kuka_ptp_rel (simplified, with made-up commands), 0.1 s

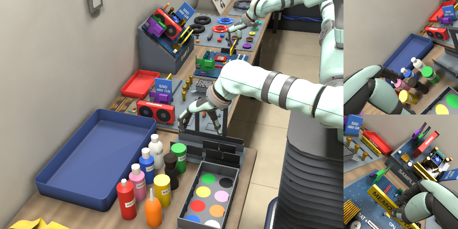R joints 32 105 -21 119 94 -55 58, 498 -376 114, 0 8 -100, 100 0 0, 1, tips 13 32 104, 17 45 105, 4 46 104. L joints 70 128 -47 123 -90 66 -172, 424 406 234, -6 0 -100, -100 0 6, 81, tips 13 10 103, 18 -89 104, 3 -90 105. Torso joints 159. Base. Camera 215 1151 841, 30 -76 -58, -94 -34 -4

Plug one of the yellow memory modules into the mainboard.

R: PTP_REL {A1 1.41, A2 4.10, A3 -7.00, A4 0.19, A5 1.71, A6 8.01, A7 -5.94}
R: GRIP(0.0)
L: PTP_REL {A1 -0.04, A2 -0.12, A3 0.27, A4 -0.03, A5 -0.14, A6 0.25, A7 0.07}
